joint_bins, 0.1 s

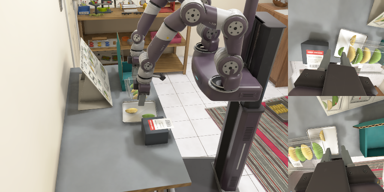R joints -8 25 31 96 20 24 -18, 453 -106 165, 8 15 -99, 14 -98 -13, 35. L joints -7 4 60 86 15 23 0, 421 124 165, 11 -12 -99, 12 -98 13, 34. Torso joints 782. Base. Camera 429 1167 888, -2 -83 -56, -100 1 1

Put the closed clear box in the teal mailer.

136 124 132 131 131 126 116 98 118 128 127 131 127 125 139 98 128 128 128 128
